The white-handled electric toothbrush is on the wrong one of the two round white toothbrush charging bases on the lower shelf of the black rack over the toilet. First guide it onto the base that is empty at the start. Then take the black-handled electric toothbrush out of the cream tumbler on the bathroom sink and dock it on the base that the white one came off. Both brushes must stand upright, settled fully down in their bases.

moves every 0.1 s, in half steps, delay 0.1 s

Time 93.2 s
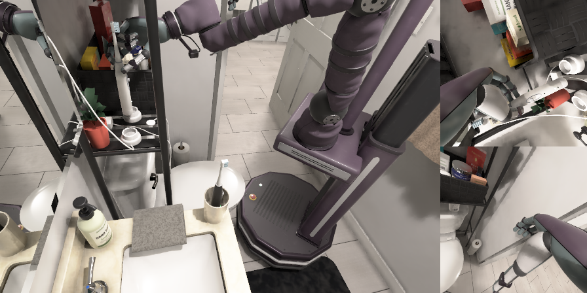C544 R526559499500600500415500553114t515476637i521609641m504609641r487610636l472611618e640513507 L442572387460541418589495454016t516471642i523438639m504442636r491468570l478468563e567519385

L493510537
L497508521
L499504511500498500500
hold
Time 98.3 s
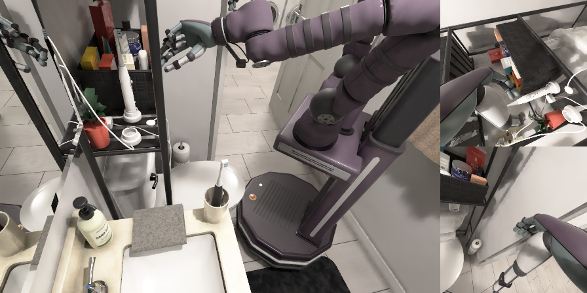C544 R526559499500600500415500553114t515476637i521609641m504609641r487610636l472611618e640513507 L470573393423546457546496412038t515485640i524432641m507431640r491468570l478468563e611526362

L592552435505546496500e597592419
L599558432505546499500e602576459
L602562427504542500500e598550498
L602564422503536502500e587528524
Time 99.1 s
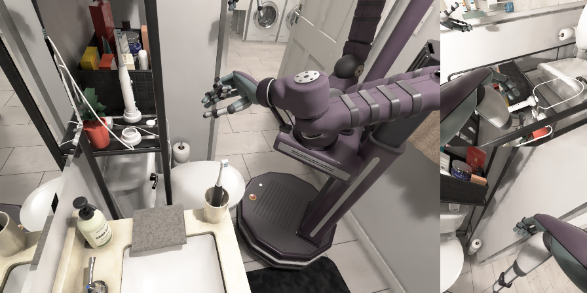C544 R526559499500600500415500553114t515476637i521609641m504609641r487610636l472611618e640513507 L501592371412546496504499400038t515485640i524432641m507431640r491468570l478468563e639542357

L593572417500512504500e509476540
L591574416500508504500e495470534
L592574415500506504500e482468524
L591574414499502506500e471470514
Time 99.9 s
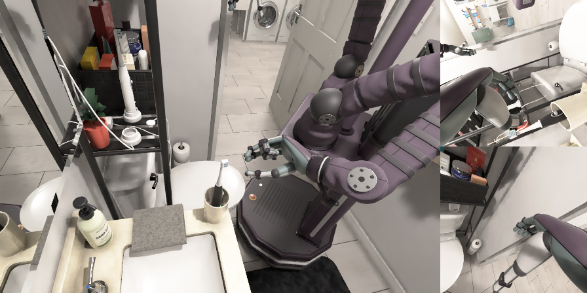C544 R526559499500600500415500553114t515476637i521609641m504609641r487610636l472611618e640513507 L530614345408539505495501400038t515485640i524432641m507431640r491468570l478468563e634535362

L538532462
L521520480
L510510490500498500500
hold
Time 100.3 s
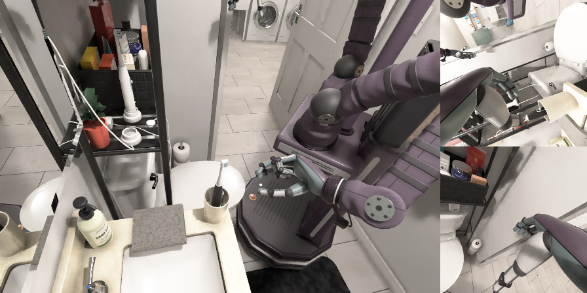C544 R526559499500600500415500553114t515476637i521609641m504609641r487610636l472611618e640513507 L535619339407537504496500400038t515485640i524432641m507431640r491468570l478468563e632535360

hold
hold
L485508498
L467514497
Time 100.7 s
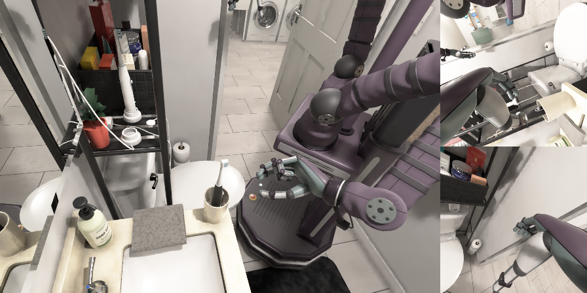C544 R526559499500600500415500553114t515476637i521609641m504609641r487610636l472611618e640513507 L535619339407537503497500400038t515485640i524432641m507431640r491468570l478468563e632536360

L442524497
L424530496
L414528497
L414524497
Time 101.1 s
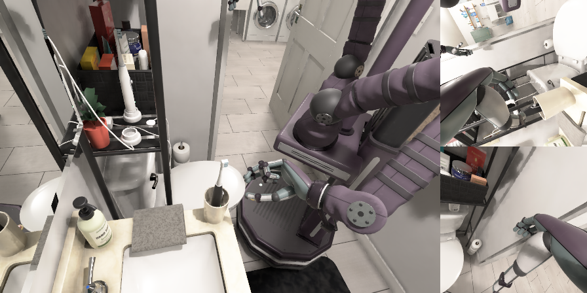C544 R526559499500600500415500553114t515476637i521609641m504609641r487610636l472611618e640513507 L524623338407537503496500400038t515485640i524432641m507431640r491468570l478468563e627539352

L422516499
L434510499
L449506501
L461504501
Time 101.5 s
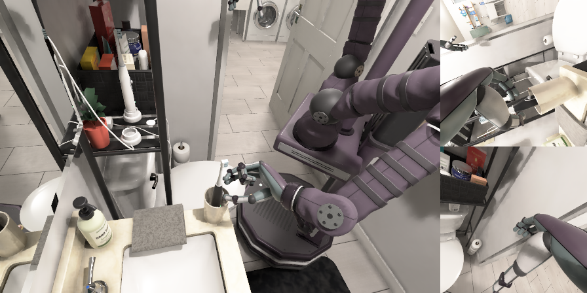C544 R526559499500600500415500553114t515476637i521609641m504609641r487610636l472611618e640513507 L512625338407537503496500400038t515485640i524432641m507431640r491468570l478468563e621543345

hold
L488502500
hold
hold
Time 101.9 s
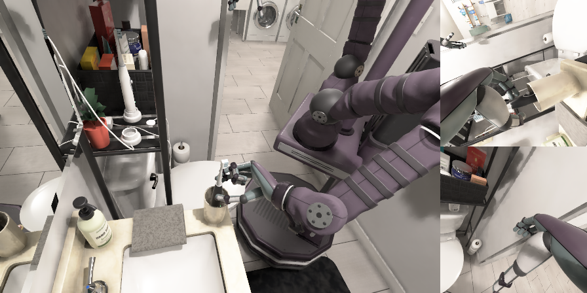C544 R526559499500600500415500553114t515476637i521609641m504609641r487610636l472611618e640513507 L509625338407537503497500400038t515485640i524432641m507431640r491468570l478468563e620543344

hold
hold
Lt501490500i499503501m498504501
Lt501488500i499507498m498507497
Lt501488499i499507498m498507497
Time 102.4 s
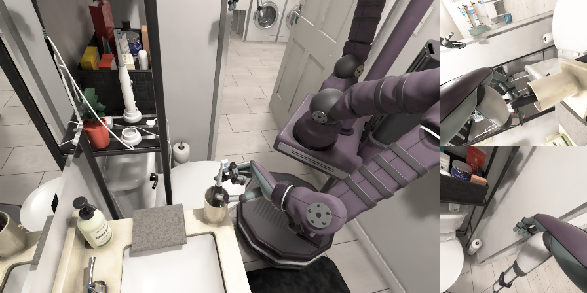C544 R526559499500600500415500553114t515476637i521609641m504609641r487610636l472611618e640513507 L509625338407537503497500400027t516477640i523435641m505435640r491468570l478468563e620543344

Lt502489499i499507498m499507497
Lt502489499i499507498m500507497
Lt502487498m500507497
Lm500507497
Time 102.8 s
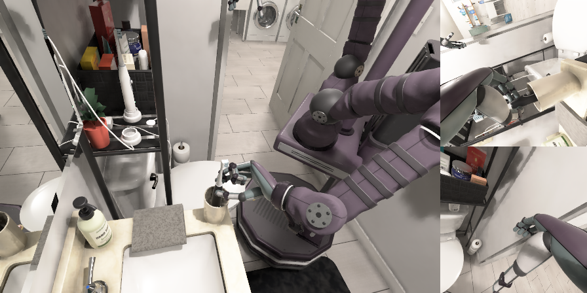C544 R526559499500600500415500553114t515476637i521609641m504609641r487610636l472611618e640513507 L509625338407537503497500400017t516471640i522439639m504441637r491468570l478468563e620543344

Lt501487498
hold
hold
Li500506498
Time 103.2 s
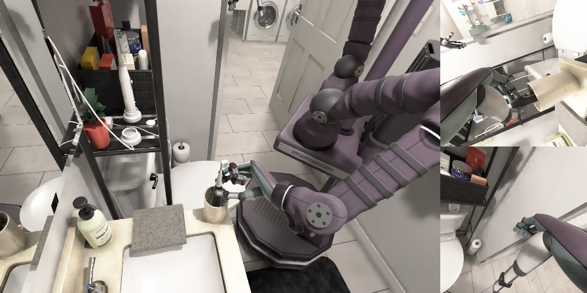C544 R526559499500600500415500553114t515476637i521609641m504609641r487610636l472611618e640513507 L509625338407537503497500400016t516471641i522439639m504441637r491468570l478468563e620543344

hold
hold
hold
hold
